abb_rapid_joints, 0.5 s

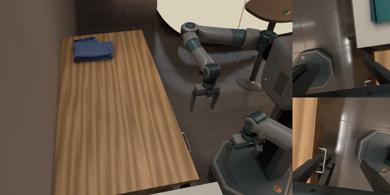R joints 91 28 -96 125 -95 85 7, 472 -76 905, 5 0 -100, -100 0 -5, 116. L joints 115 61 -118 133 95 -78 -22, 443 307 947, 0 0 -100, 100 -1 0, 128. Torso joints 675. Base. Camera 1005 887 1972, -16 -71 -68, -98 21 0
T_ROB_R: MoveAbsJ [91.3,28.5,-96.0,125.4,-95.5,85.0,7.0], vmax, fine, tool0;
T_ROB_R: g_MoveTo 115.9;
T_ROB_L: MoveAbsJ [115.4,61.0,-118.3,132.9,94.9,-77.7,-21.9], vmax, fine, tool0;
T_ROB_L: g_MoveTo 128.0;
Set_torso [675.3];
Set_base [0.0,0.0,0.0];

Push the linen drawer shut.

T_ROB_R: MoveAbsJ [93.1,33.6,-95.0,130.4,-90.6,85.8,6.4], vmax, fine, tool0;
T_ROB_R: g_MoveTo 128.0;
T_ROB_L: MoveAbsJ [114.8,61.0,-118.5,132.9,94.1,-77.3,-21.8], vmax, fine, tool0;
Set_torso [680.4];
Set_base [-0.1,0.0,0.0];
